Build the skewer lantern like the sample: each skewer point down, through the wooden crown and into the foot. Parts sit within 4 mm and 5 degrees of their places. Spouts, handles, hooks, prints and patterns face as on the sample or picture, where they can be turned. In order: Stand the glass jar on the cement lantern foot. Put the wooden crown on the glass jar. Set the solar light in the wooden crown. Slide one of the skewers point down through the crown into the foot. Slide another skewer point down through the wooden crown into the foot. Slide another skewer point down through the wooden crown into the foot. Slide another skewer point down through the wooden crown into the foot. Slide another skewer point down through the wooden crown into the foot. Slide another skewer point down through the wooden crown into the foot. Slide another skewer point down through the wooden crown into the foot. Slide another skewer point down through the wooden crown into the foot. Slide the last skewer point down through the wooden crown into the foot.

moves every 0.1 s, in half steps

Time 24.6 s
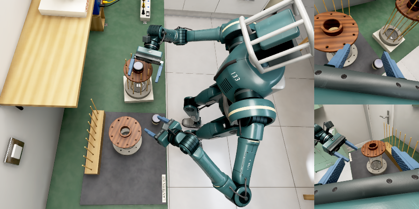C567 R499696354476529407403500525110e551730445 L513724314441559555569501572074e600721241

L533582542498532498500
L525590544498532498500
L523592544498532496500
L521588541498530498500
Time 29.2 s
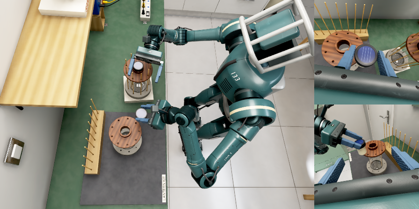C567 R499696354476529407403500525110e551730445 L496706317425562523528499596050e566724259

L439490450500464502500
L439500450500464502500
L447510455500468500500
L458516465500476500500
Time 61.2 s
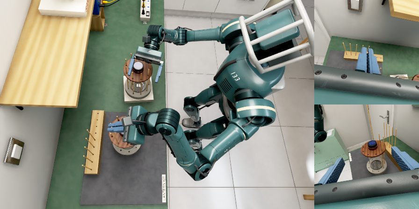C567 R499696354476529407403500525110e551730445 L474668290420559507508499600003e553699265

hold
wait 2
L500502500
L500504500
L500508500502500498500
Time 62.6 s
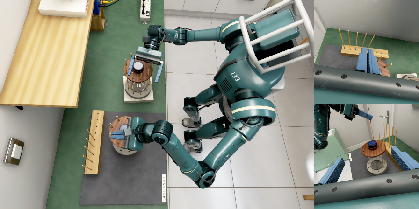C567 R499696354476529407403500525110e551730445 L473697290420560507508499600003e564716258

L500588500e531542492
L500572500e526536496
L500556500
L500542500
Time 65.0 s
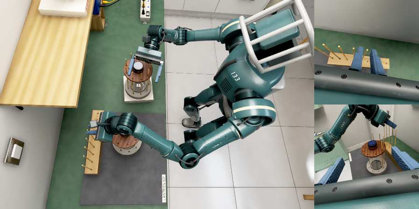C567 R499696354476529407403500525110e551729445 L446711300425566506507499600018e547713278

hold
hold
hold
L496510498
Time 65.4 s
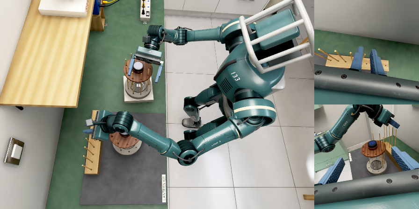C567 R499696354476529407403500525110e551729445 L443712301426567506507499600018e546712280

L494520500
L494532500
L494536500
L496534498500498500500
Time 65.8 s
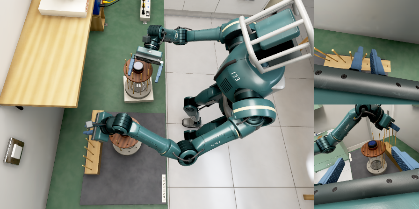C567 R499696354476529407403500525110e551729445 L442718301426567506507499600018e547715280

L498522500
L500512500
hold
L500500500
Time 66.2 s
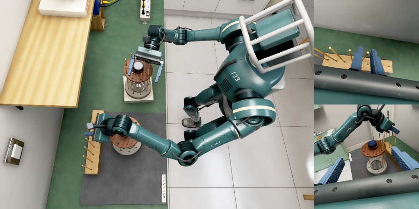C567 R499696354476529407403500525110e551729445 L441721301426567506506499600018e547716279

L500500500500500500482
hold
hold
hold
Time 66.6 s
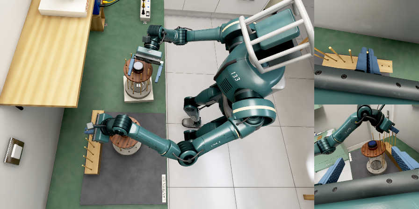C567 R499696354476529407403500525110e551729445 L441721301426567506506499600003e547716279

hold
hold
L500496500
L500476500
L502452500
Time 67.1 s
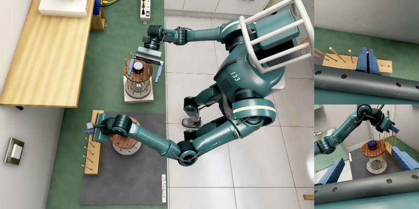C567 R499696354476529407403500525110e551729445 L441719301426567506506499600003e547715280

L502424502
L504406502
L513400511500502500500
L525406522e487456513
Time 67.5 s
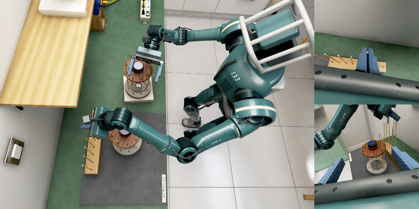C567 R499696354476529407403500525110e551729445 L443701302426567506507499600003e544705281

L540414537500504500500e487466515
L551420547500506498500
L557424554498506498500
L559426556498506498500
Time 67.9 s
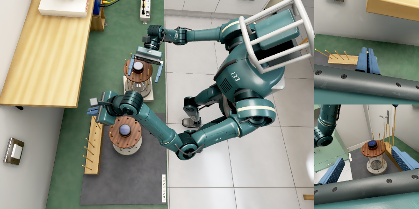C567 R499696354476529407403500525110e551730445 L453683311426567509511499599003e542698284

L559428554500506498500
L559428550500506498500
L568434534500506498500e504456494
L575442519500506498500e514458475
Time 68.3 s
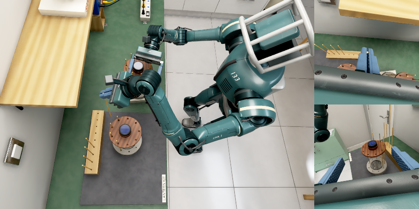C567 R499696354476529407403500525110e551730445 L466668322427568511515499599003e542690286

R500500498502500500500 L576460499500506498500e523466455
L571480488500506498500e530476444
R500500500 L553510487e530492444
L529534492500502498500e525510453
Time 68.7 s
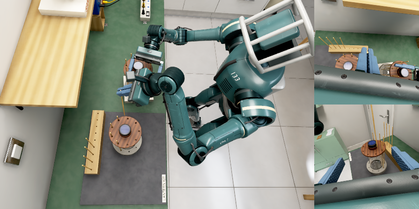C567 R499696354476530408403499525110e551729445 L480662321428568514518499598003e547685275

L510542499500502498500
L502530500
L500516500
hold
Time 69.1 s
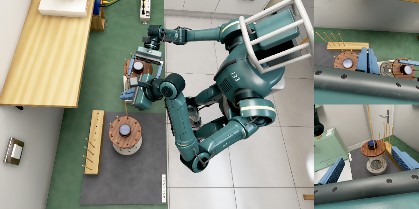C567 R499696354476530408403499525110e551729445 L482669320429569514519499598003e549688271

hold
hold
L500504500
L500512498
L500526498
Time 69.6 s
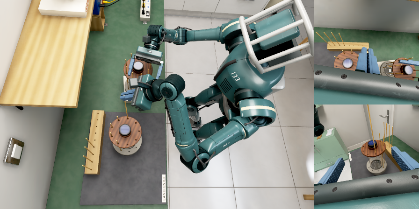C567 R499696354476530408403499525110e551729445 L482671320429569514519499598003e549689271

L500542498
L500564500
L500584498
L502596498
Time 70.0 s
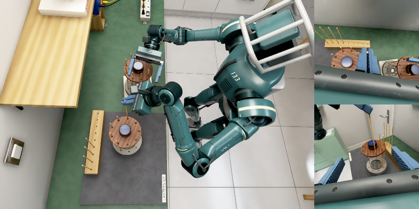C567 R499696354476530408403499525110e551729445 L482681320429569514519499598003e552697266

L502598498502500500500
L502600500
L500598500
L500582500
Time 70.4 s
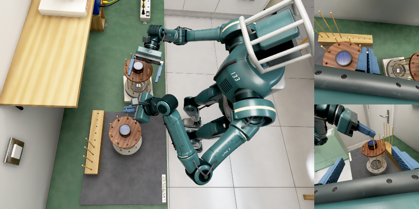C567 R499696354476530408403499525110e551729445 L482704320428568515519499598003e558708261

L500570500
L500554500
L500542500
L500528500
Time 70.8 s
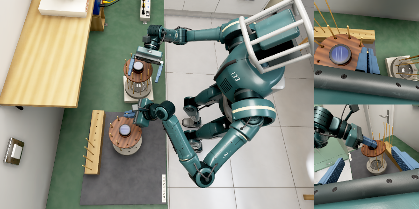C567 R499696354476530408403499525110e551729445 L482717320428568514519499598003e562714259

L500520500
hold
L500504500
hold
hold
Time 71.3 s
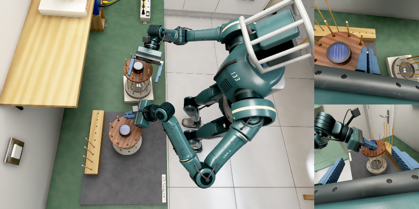C567 R499696354476530408403499525110e551729445 L482719320428568514519499598003e563715258

L500502500500500500516
hold
hold
hold
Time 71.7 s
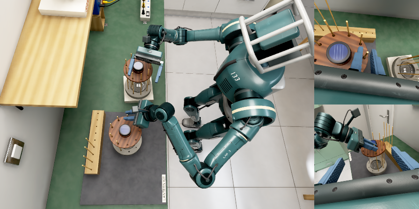C567 R499696354476530408403499525110e551729445 L482720320428568514519499598019e563715258

L500488500
L498470500
L486458497500498502500
L468456494
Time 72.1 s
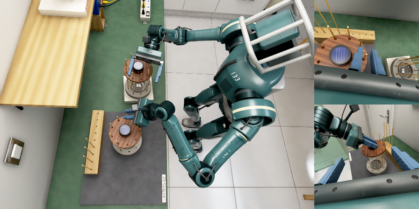C567 R499696354476530408403499525110e551729445 L481714319428568514518499598019e561713259

L445468488500494504500
L421484483500492506500
L411498478500492506500
L410502472501490508500
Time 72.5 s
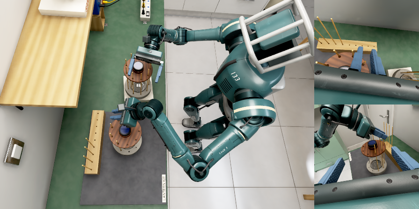C567 R499696354476530408403499525110e551729445 L466710316426566511514499599019e555711265

L418502459501490508500
L430502441499490508500
L438502428499490508500
L445504422501490508500
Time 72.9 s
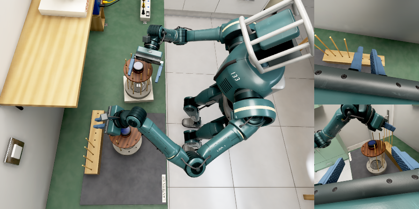C567 R499696354476530408403499525110e551729445 L451711305422562506507499600019e552710268

L453502427501492508500
L464502442500494506500
L478500465500496504500
L491500485
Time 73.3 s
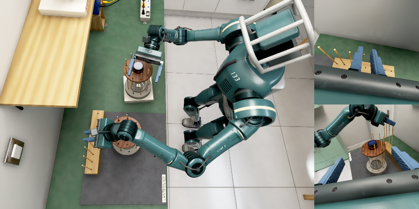C567 R499696354476530408403499525110e551729445 L443711292419559502502499600019e552709268

hold
hold
L500500500
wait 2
L500498502
hold
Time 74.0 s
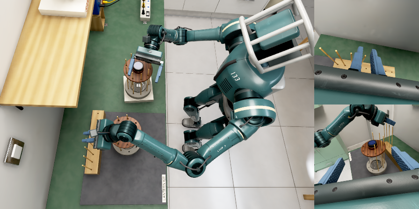C567 R499696354476530408403499525110e551729445 L443711292419558502502499600019e552709268

hold
hold
L498510500
L494522502
L492534501
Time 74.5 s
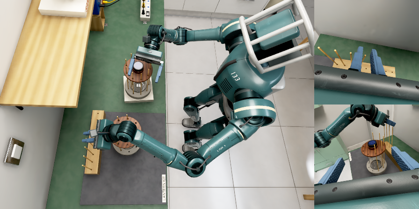C567 R499696354476530408403499525110e551729445 L443712292419558502502499600019e552710268

L494538500
L498534500
L500522500
L500512500
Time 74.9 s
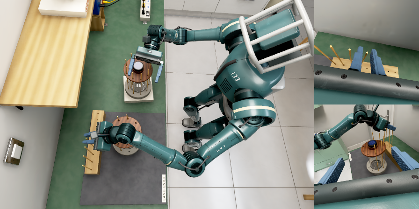C567 R499696354476530408403499525110e551729445 L441720292419558502502499600019e553713269

hold
hold
L500500500500500500482
hold
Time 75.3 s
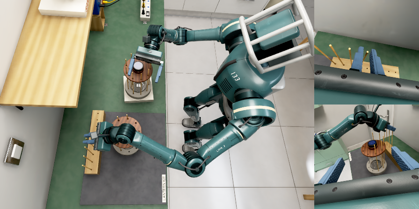C567 R499696354476530408403499525110e551729445 L441720292419558502502499600012e553713268

hold
hold
L500496500
L500478500
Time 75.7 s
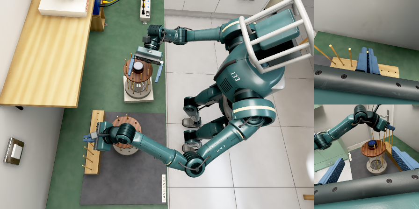C567 R499696354476530408403499525110e551729445 L441720292419558502502499600003e553713268

L502454500
L502426502
L504406500
L512402493500498500500
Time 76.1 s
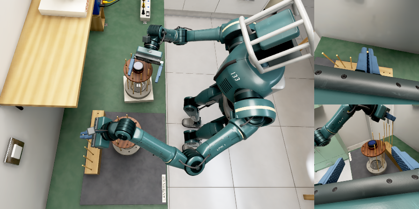C567 R499696354476530408403499525110e551729445 L442703292419558502502499600003e551706270

L525406486
L544414475500498500500
L556422467
L562426464500496500500
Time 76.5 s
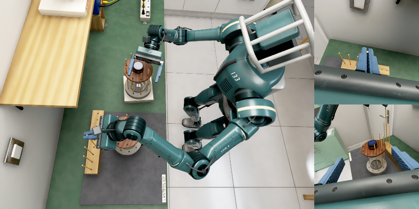C567 R499696354476530408403499525110e551729445 L452685287419558501500499600003e552699266

L566426464500496498500
L570432476
L573434493500498498500
L575440511500496498500
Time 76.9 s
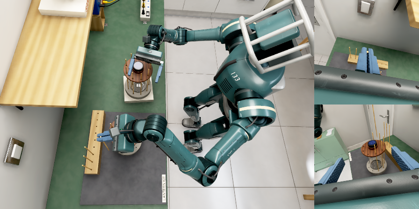C567 R499696354476530408403499525110e551729445 L465672283419559499498499600003e557693260

L577442523500496498500
L574456527
L564474526500498498500
L543504517
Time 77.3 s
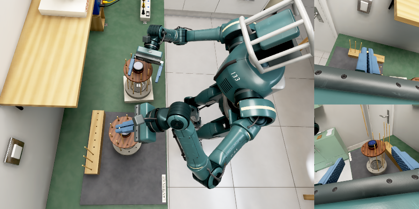C567 R499696354476530407403499525110e551729445 L482663288420559497496499600003e560689258

L521530509
L508538502
L502528500
L500514502500500500500
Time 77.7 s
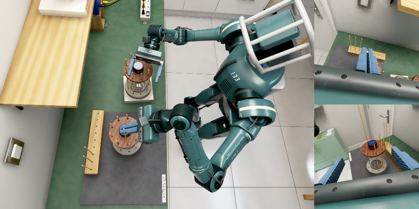C567 R499696354476530408403499525110e551729445 L484669289420560497496499600003e562692255

hold
hold
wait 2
L500502498
L500506498
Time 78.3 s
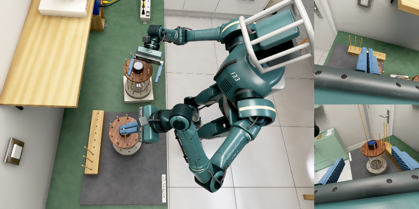C567 R499696354476530408403499525110e551729445 L484670289420560497496499600003e562693255

L500510498
L500522498
L500536500
L498560500
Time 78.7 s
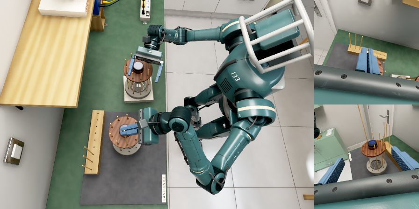C567 R499696354476530408403499525110e551729445 L484675289420560497496499600003e564695253

L498580500500500498500
L500596498
L500600498
L500604500
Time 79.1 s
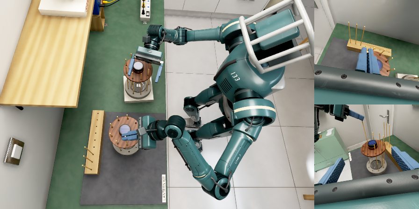C567 R499696354476530408403499525110e551729445 L484696289420560497495499600003e572703248

L500600500
L500586500
L500574500
L500554500
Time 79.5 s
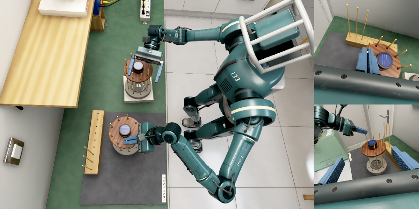C567 R499696354476530408403499525110e551729445 L483713289420560497495499600003e579709245

L500542500
L500530500
L500520500
L502512500
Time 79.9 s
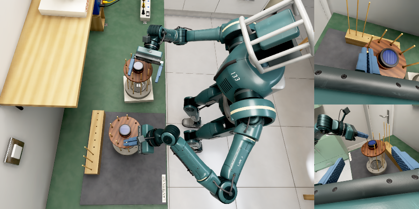C567 R499696354476530408403499525110e551729445 L483719289420560497495499600003e581711245

hold
hold
hold
L498502500500500498516
hold
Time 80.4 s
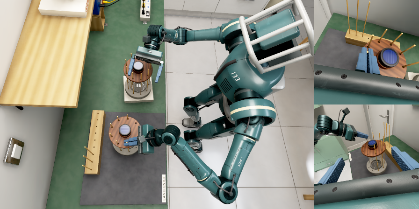C567 R499696354476530408403499525110e551729445 L483719288420560497495499600005e581711244

L500502500
hold
L500490500
L498472500
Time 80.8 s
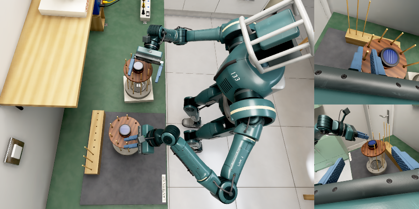C567 R499696354476530408403499525110e551729445 L483719288420560497495499600019e581711245

L486458499
L466456496500500502500
L444468492
L423486489
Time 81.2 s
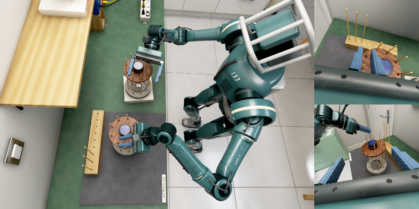C567 R499696354476530408403499525110e551729445 L477711288420560497495499600019e574710248

L411498488500500502500
L407502488500502504500e447496539
L407504488
L407502488
